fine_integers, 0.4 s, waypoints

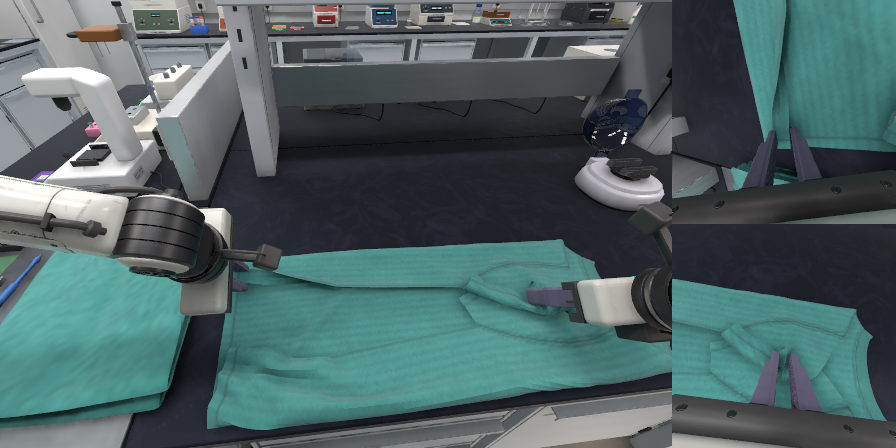R 415 -352 884, 59 2 -81, 4 -100 0, 16. L 482 147 878, 50 2 -86, -86 -3 -50, 22. Base. Head -3 41. Camera 154 -4 1282, 75 -4 -66, -5 -100 0
41457,-35162,88431,-29785,-564,-9670,1638,48185,14683,87759,-19554,18881,-5090,2240,0,0,0,-493,7192

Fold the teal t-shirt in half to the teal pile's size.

37870,-35246,88446,-30551,-575,-6971,1640,47428,14689,87962,-21134,20388,-2821,2240,-2,-2,2,-481,7177
